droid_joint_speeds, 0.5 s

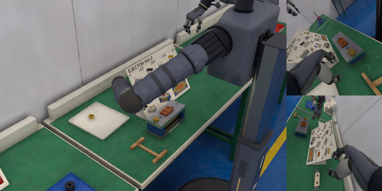R joints 45 79 -45 103 108 -64 -45, 470 -352 349, 0 1 -100, 49 87 1, 39, tips 15 20 124, 24 74 126, 6 74 125, -10 40 66, -22 39 60. L joints 41 58 -71 99 99 -53 -71, 407 214 136, 0 0 -100, 6 100 -1, 45, tips 15 -17 124, 24 -77 126, 6 -77 125, -10 -40 66, -21 -39 59. Torso joints 880. Base. Camera -440 1203 1115, 53 -64 -57, -77 -64 0

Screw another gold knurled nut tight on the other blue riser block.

[0.00, 0.00, 0.00, 0.00, 0.00, 0.00, 0.00, 0.59, 0.000, 0.000, 0.000, 0.000, 0.000, 0.000, 0.000, 0.000, 0.000, 0.000, 0.000, 0.000, 0.000, 0.000, 0.000, 0.05, -0.01, -0.01, -0.16, -0.14, 0.32, 0.57, 0.53, 0.000, 0.000, 0.000, 0.000, 0.000, 0.000, 0.000, 0.000, 0.000, 0.000, 0.000, 0.000, 0.000, 0.000, 0.000, 0.000, 0.000, 0.000, 0.000]
